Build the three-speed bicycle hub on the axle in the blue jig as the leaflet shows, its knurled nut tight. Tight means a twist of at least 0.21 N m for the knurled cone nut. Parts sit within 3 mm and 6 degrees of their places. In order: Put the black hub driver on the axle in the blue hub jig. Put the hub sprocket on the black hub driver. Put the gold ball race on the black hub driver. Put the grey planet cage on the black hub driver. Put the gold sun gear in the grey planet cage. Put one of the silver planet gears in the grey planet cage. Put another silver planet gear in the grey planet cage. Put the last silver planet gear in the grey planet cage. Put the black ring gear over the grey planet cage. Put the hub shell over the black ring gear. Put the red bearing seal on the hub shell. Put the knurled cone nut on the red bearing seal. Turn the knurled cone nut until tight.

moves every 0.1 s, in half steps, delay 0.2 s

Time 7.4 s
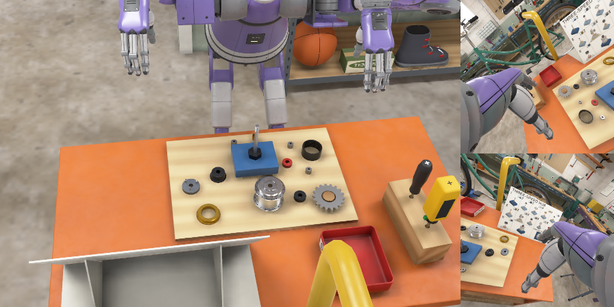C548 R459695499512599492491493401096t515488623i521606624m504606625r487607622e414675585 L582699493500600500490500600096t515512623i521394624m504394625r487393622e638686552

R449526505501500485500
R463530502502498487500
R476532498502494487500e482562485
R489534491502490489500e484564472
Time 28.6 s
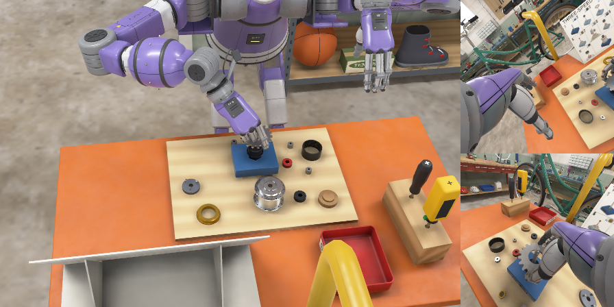C548 R524746484533593518551499414046t515506624i515588625m506545563r490543556e428716526 L582699493500600500490500600096t515512623i521394624m504394625r487393622e638686552

R500524500
R500512500
hold
hold
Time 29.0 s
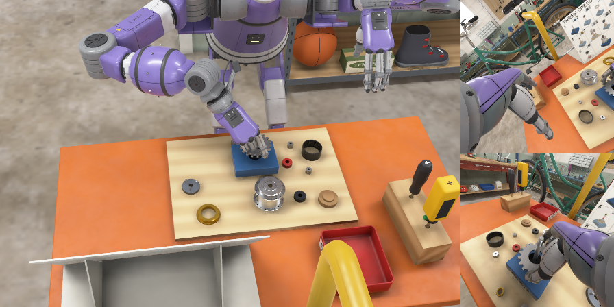C548 R524753484533593519551499414046t515506624i515588625m506545563r490543556e427720527 L582699493500600500490500600096t515512623i521394624m504394625r487393622e638686552

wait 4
R501500502500498500500
R501502502
R501506502
R500508500
R500508500
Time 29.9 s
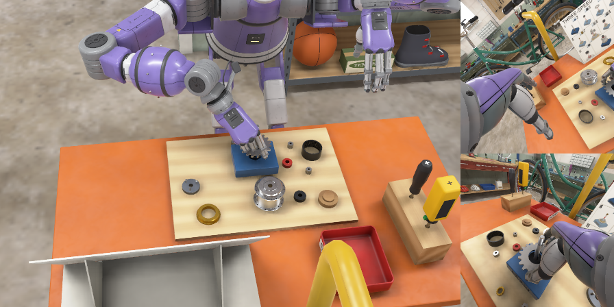C548 R524753484533593519552499415046t515506624i515588625m506545563r490543556e427720527 L582699493500600500490500600096t515512623i521394624m504394625r487393622e638686552

R500506500
hold
hold
hold
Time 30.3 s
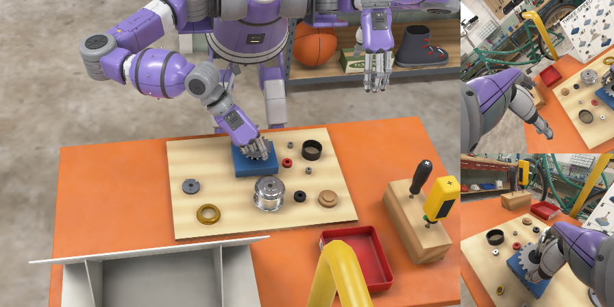C548 R524755484533593519552499415046t515506624i515588625m506545563r490543556e427721527 L582699493500600500490500600096t515512623i521394624m504394625r487393622e638686552

R500504500
R500510500
R500512500
R500512500
R500508500
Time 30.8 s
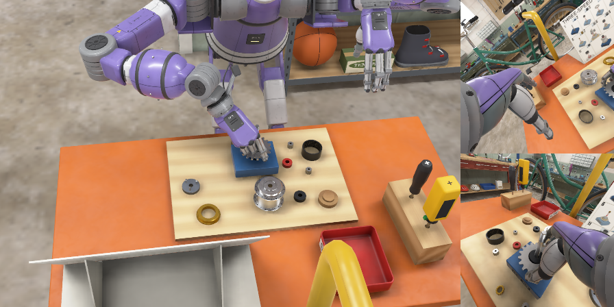C548 R524756485533593519552499415046t515506624i515588625m506545563r490543556e427721527 L582699493500600500490500600096t515512623i521394624m504394625r487393622e638686552

R500506500t501508500i501493500
Rt500503500i500498500
R500502500500498500500t500499500i500501500
R500500500i500501500
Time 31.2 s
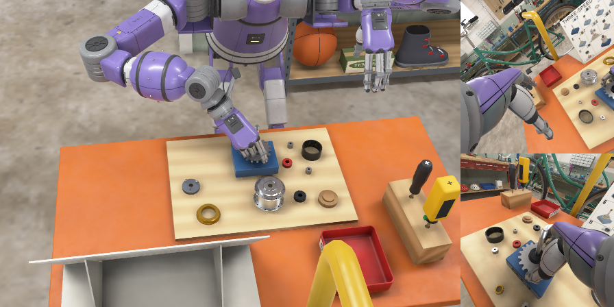C548 R524758484533593519552499415046t515506624i515588625m506545563r490543556e427722527 L582699493500600500490500600096t515512623i521394624m504394625r487393622e638686552

Rt500498500i500501500
Rt500497500i500502500
Rt500494500i500505500m500499502r500499502
Rm500499505r500499505
Rm500500506r500497506
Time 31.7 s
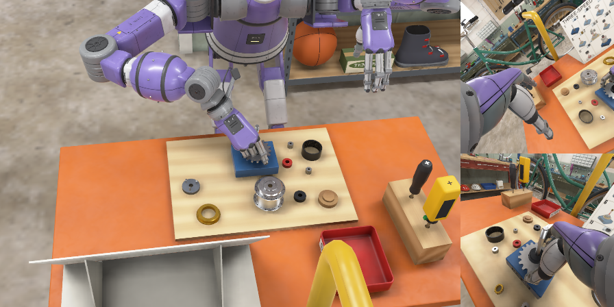C548 R524758484532593519553499415051t515503624i515591625m506545563r490543556e427722527 L582699493500600500490500600096t515512623i521394624m504394625r487393622e638686552

R498498501m500500506r500498506
R497492499m500500506r500499505
R494484496499502503500m500499505
R491476493r500500502
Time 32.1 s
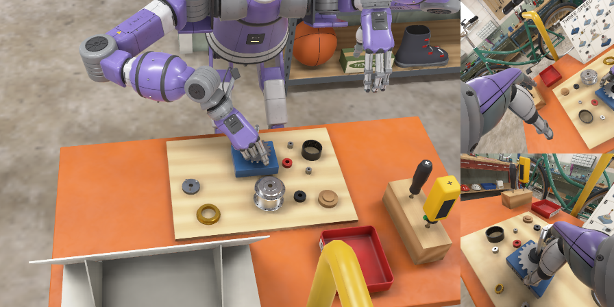C548 R524758485532593519553499415056t515498624i515595625m506544570r490540563e427722527 L582699493500600500490500600096t515512623i521394624m504394625r487393622e638686552

R489468491498502505500t500503500i500497500
R480456486496502508500t500505500i500495500r500500501
R473444478495504510500t500505500i500495500e501466497
R460436463494506513500t500505500i500495500e498460501
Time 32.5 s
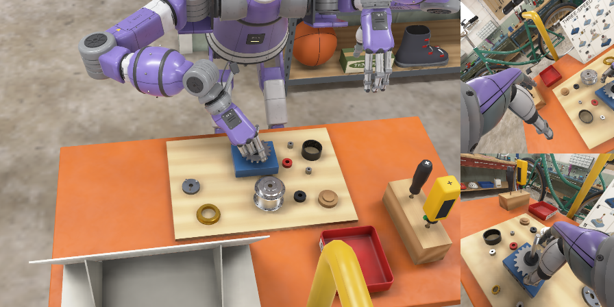C548 R522752483530594517551499414053t515500624i515593625m506544574r490540566e427720527 L582699493500600500490500600096t515512623i521394624m504394625r487393622e638686552

R451438449493508515500t500502500i500498500
R443456433493508517500t500506500i500493500m500500499r500500499
R440484425493508517500t500501500i500499500m500500501r500501500
R440510419493506515500t500505500i500494500m500500499r500500499
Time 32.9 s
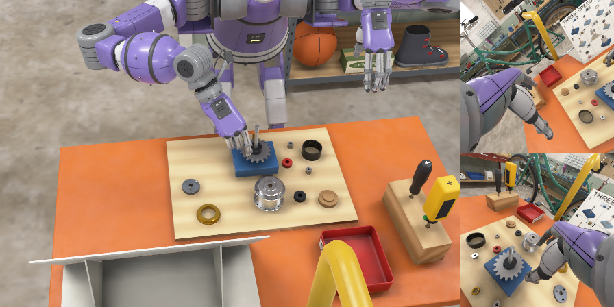C548 R512739474522597511547500412046t515505624i515588625m506544574r490540566e427713527 L582699493500600500490500600096t515512623i521394624m504394625r487393622e638686552

R444534418495504510500t500499500i500502500m500500501r500500501
R450552422498504505500
R456564428499502503500t500499500i500503500
R467566442e511520490
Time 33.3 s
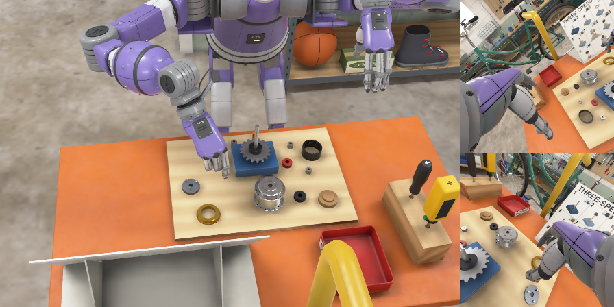C548 R500743456513599508544501410041t515508624i515585625m506544574r490540566e429713525 L582699493500600500490500600096t515512623i521394624m504394625r487393622e638686552

R477564453
R486558465
R493550479
R499534490
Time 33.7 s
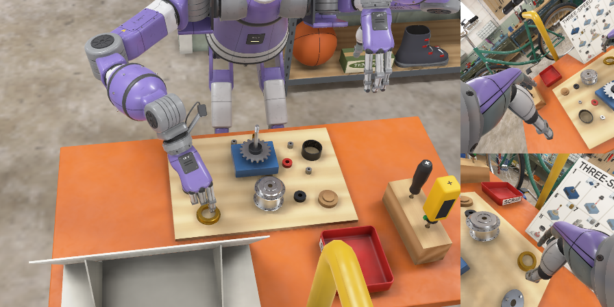C548 R493756444512599508544501410042t515507624i515586625m506544574r490540566e432717522 L582699493500600500490500600096t515512623i521394624m504394625r487393622e638686552

R501522496
hold
hold
hold
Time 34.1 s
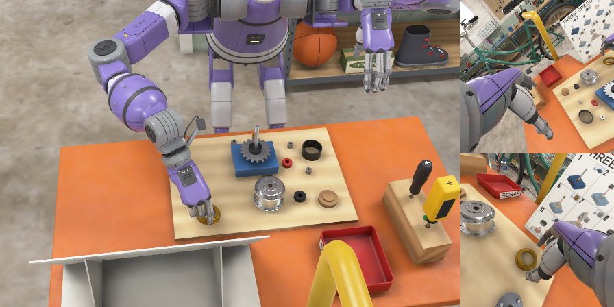C548 R493763442512599507543501410042t515507624i515586625m506544574r490540566e434721522 L582699493500600500490500600096t515512623i521394624m504394625r487393622e638686552

hold
R502500499
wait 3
R505506502
R510514505
R513520506
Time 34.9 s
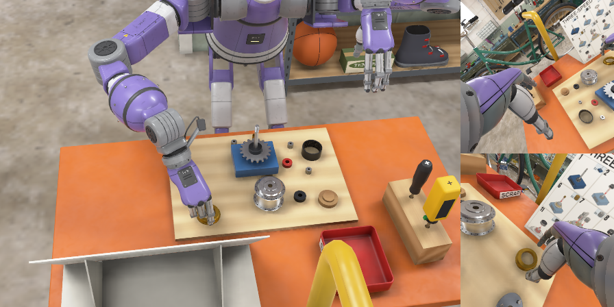C548 R493763442512599507543501410042t515507624i515586625m506544574r490540566e434721521 L582699493500600500490500600096t515512623i521394624m504394625r487393622e638686552

R512522504
R510518503
R507514502
hold
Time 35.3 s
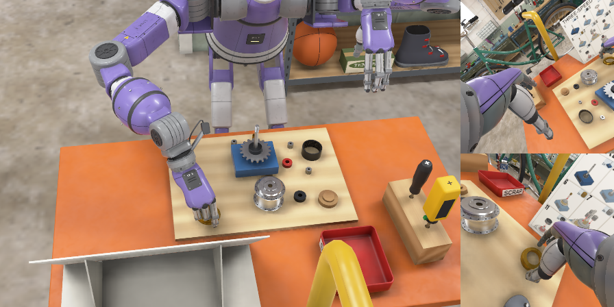C548 R496767443512599507543501410042t515507624i515586625m506544574r490540566e434723521 L582699493500600500490500600096t515512623i521394624m504394625r487393622e638686552

hold
hold
Rt500505500i500495500
R500500500
Ri500495500
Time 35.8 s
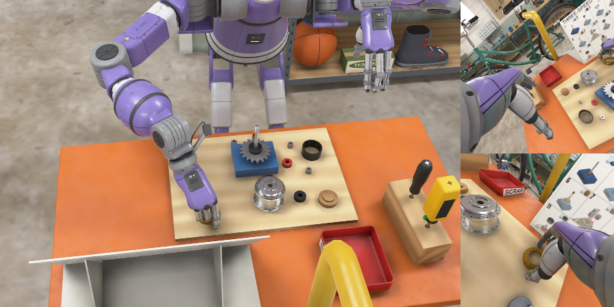C548 R496768443512599507543501410042t515508624i515586625m506544574r490540566e434723521 L582699493500600500490500600096t515512623i521394624m504394625r487393622e638686552

Rt500504500i500495500
Ri500495500
Rt500503500i500495500
Rt500498500i500495500
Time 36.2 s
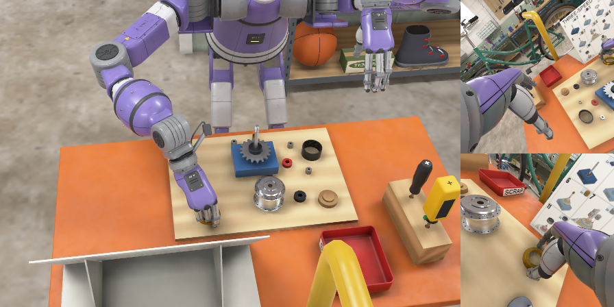C548 R496768443512599507543501410034t515513624i515581625m506544574r490540566e434723521 L582699493500600500490500600096t515512623i521394624m504394625r487393622e638686552

Ri500495500
Rt501503500i501497500r500500499
R498500501t501508499i501493499m500500497r500500497
hold
Rt500508499i501492499m500500497r500500497
R500498500t500509499i501491499m500500497r500500497
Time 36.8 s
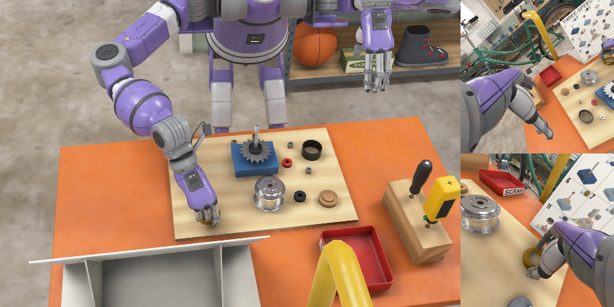C548 R496768443512599507543501410032t515514624i515578625m506544574r490540565e434723521 L582699493500600500490500600096t515512623i521394624m504394625r487393622e638686552

R500490500t500510499i501490499m500500497r500500497
R503478501m500500497r500500497
R505458507
R509440514m500500497r500501497e497470499
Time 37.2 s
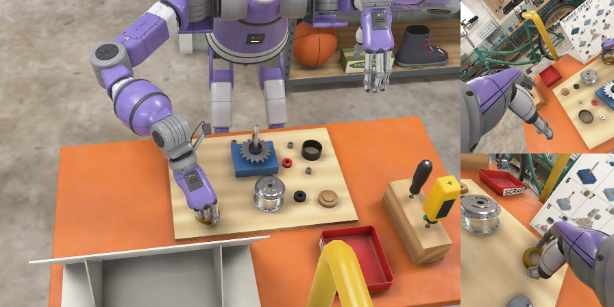C548 R496767443512599507543501410030t515515624i515577625m506544569r490540561e434723521 L582699493500600500490500600096t515512623i521394624m504394625r487393622e638686552

R520424527e494462502
R531418542t501510499m500500497r500501498e493462505
R538418555
R542426560m500501498r500501499
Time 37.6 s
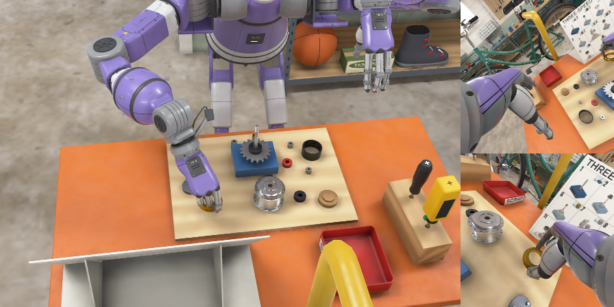C548 R498756446512599507543501410030t515515624i515577625m507544566r490541558e433718522 L582699493500600500490500600096t515512623i521394624m504394625r487393622e638686552

R546434567
R550440572
R551448575
R555454578e509468495
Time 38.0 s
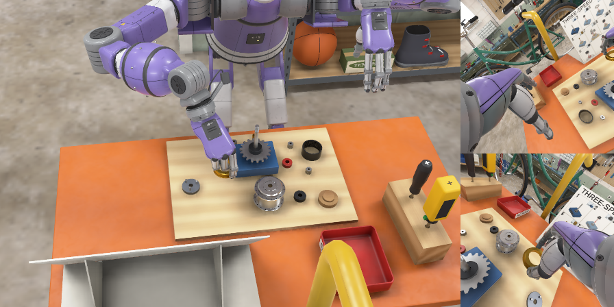C548 R507740459512599506543500410031t515515624i515577625m506545564r490542557e433711522 L582699493500600500490500600096t515512623i521394624m504394625r487393622e638686552

R551466573e514472493
R547480568e516476492
R538498555
R528516539
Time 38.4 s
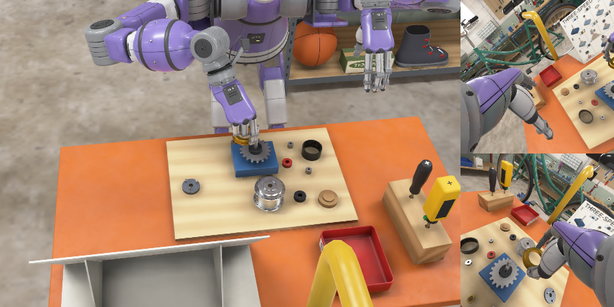C548 R518730475512599506543500410031t515515624i515577625m506545563r490542557e434705521 L582699493500600500490500600096t515512623i521394624m504394625r487393622e638686552

R516536522
R506552506
R500558500
R499556498
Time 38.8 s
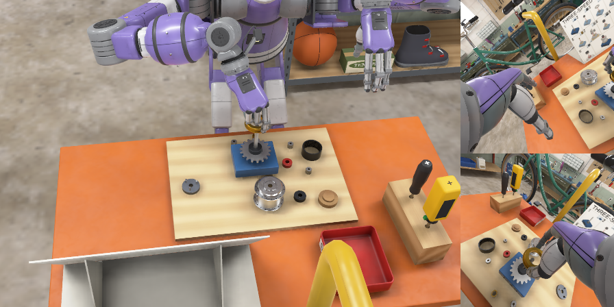C548 R524733484512599507543501410031t515515624i515577625m506545563r490542557e436705520 L582699493500600500490500600096t515512623i521394624m504394625r487393622e638686552

R500552500
R500548500
R500534500
R498520501
